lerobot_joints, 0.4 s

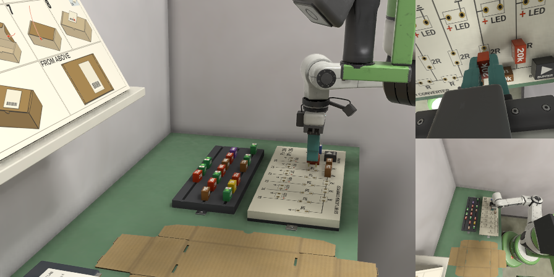R joints 117 82 -98 133 79 -90 16, 537 -349 44, 0 0 -100, 1 -100 0, 15. Torso joints 369. Base. Camera 440 1061 530, 25 -92 -30, -96 -26 0
{"j1.pos": 117.4, "j2.pos": 82.3, "j3.pos": -98.2, "j4.pos": 133.1, "j5.pos": 78.7, "j6.pos": -89.5, "j7.pos": 15.7, "grip.pos": 16, "t1.pos": 369.1, "forward.pos": 0.0, "left.pos": 0.0, "turn_left.pos": 0.0}

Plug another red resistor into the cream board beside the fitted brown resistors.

{"j1.pos": 117.5, "j2.pos": 81.9, "j3.pos": -98.9, "j4.pos": 133.0, "j5.pos": 77.9, "j6.pos": -89.3, "j7.pos": 15.6, "grip.pos": 0, "t1.pos": 369.1, "forward.pos": 0.0, "left.pos": 0.0, "turn_left.pos": 0.0}
